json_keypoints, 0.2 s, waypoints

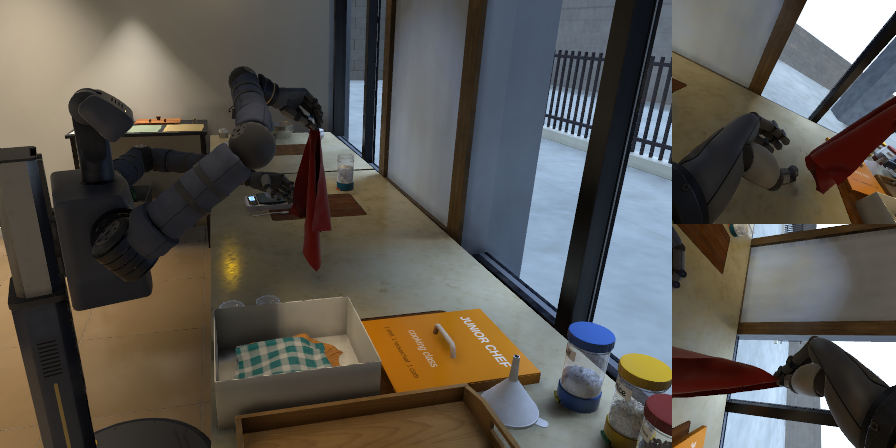R 591 -30 459, 57 -49 -66, 75 64 17, 0, tips 12 45 125, 22 50 125, 4 51 126, -12 47 122, -28 49 109. L 574 135 223, 10 -92 -38, -100 -9 -4, 34, tips 15 -22 124, 21 -71 126, 4 -72 125, -13 -72 121, -28 -74 109. Base. Camera -28 -1275 707, 45 82 -35, 88 -48 1
{"right": {"points": [522.5, 28.9, 538.8, 583.0, -36.6, 457.8, 598.0, -23.8, 461.2], "thumb": [12.3, 45.5, 124.7], "index": [21.9, 49.7, 125.4], "middle": [3.7, 51.3, 126.4], "ring": [-12.4, 46.8, 122.0], "little": [-27.8, 49.0, 109.5]}, "left": {"points": [562.1, 245.6, 268.9, 546.6, 133.1, 221.8, 600.7, 137.9, 223.7], "thumb": [15.3, -22.2, 124.5], "index": [20.8, -71.4, 125.5], "middle": [3.9, -71.6, 125.3], "ring": [-12.9, -71.9, 121.4], "little": [-27.7, -74.1, 109.4]}, "base": [0.0, 0.0, 0.000]}

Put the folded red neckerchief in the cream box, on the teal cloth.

{"right": {"points": [529.8, 32.1, 537.1, 586.5, -37.0, 456.3, 602.9, -24.8, 460.0], "thumb": [16.2, 63.2, 118.2], "index": [20.5, 41.9, 121.8], "middle": [4.5, 43.8, 122.6], "little": [-27.6, 49.5, 109.4]}, "left": {"points": [565.8, 238.7, 269.8, 550.8, 126.1, 222.4, 605.2, 131.4, 224.2], "thumb": [15.2, -22.3, 124.5], "middle": [3.9, -71.5, 125.4], "little": [-27.7, -73.9, 109.4]}, "base": [0.0, 0.0, 0.001]}
